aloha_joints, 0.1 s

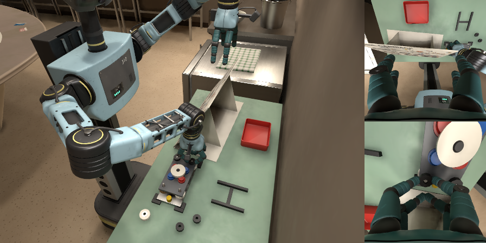R joints 98 38 -107 106 96 -72 -124, 444 -97 61, -1 10 -99, -98 -18 0, 18, tips 19 -16 130, 19 18 131, -19 5 127, -19 -5 127. L joints 126 14 -91 57 -63 115 -41, 492 89 401, 0 0 -100, 0 -100 0, 112, tips 19 66 131, 19 -66 131, -19 -66 131, -19 66 131. Torso joints 655. Base. Camera 637 -612 729, -30 68 -67, 93 37 -5
[2.204, 0.246, -1.589, 0.997, -1.101, 2.004, -0.720, 1.00, 0.019, 0.066, 0.131, 0.019, -0.066, 0.131, -0.019, -0.066, 0.131, -0.019, 0.066, 0.131, 1.718, 0.656, -1.868, 1.852, 1.679, -1.250, -2.161, 0.16, 0.019, -0.016, 0.130, 0.019, 0.018, 0.131, -0.019, 0.005, 0.127, -0.019, -0.005, 0.127, 0.655, 0.000, 0.000, 0.000]

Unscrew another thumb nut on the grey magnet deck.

[2.206, 0.243, -1.588, 0.993, -1.101, 2.007, -0.721, 1.00, 0.019, 0.066, 0.131, 0.019, -0.066, 0.131, -0.019, -0.066, 0.131, -0.019, 0.066, 0.131, 1.709, 0.654, -1.854, 1.846, 1.708, -1.290, -2.577, 0.03, 0.019, 0.006, 0.120, 0.019, -0.015, 0.112, -0.019, -0.016, 0.114, -0.019, 0.016, 0.113, 0.654, 0.000, 0.000, 0.000]
